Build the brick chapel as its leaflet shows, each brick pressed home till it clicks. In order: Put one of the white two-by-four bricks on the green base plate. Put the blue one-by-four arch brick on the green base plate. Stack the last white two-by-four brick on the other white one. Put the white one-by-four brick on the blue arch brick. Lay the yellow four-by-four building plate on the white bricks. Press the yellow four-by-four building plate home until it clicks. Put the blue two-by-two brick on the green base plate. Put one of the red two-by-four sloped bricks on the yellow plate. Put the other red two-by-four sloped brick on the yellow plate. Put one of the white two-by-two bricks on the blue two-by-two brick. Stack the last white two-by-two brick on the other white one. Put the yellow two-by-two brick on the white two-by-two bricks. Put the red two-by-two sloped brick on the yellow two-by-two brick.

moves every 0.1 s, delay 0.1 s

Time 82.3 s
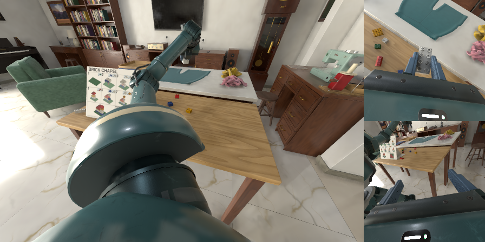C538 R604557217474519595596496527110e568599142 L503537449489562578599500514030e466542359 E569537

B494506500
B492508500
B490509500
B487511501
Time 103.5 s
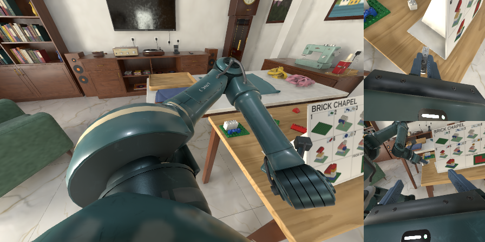C538 R604557217474519595596496527110e568599142 L581589308556565551566501425014e523528349 E569537

L490489547498513500500e414503535
L492485546497514500500
L493484547498514501500
L494487547498514501500
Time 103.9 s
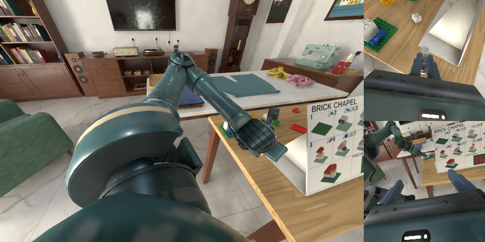C538 R604557217474519595596496527110e568599142 L576584329565567537550499413014e484532360 E569537

L494495548499512500500
L493502551501510499500
L492509550502509499500
L492516548502508499500
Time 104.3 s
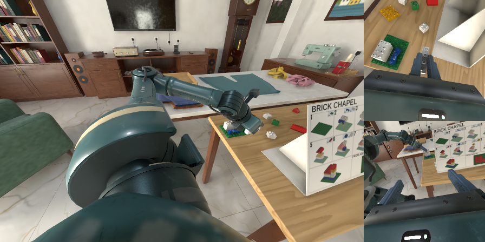C538 R604557217474519595596496527110e568599142 L573583351570567525534499406014e461543357 E569537

L493522542502506499500
L494527535502506499500
L496526522501505500500
L498522510501503500500
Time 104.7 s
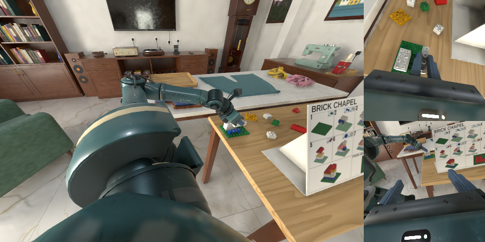C538 R604557217474519595596496527110e568599142 L570593368573565519525500403014e456546355 E569537

L500512503
hold
hold
hold
hold
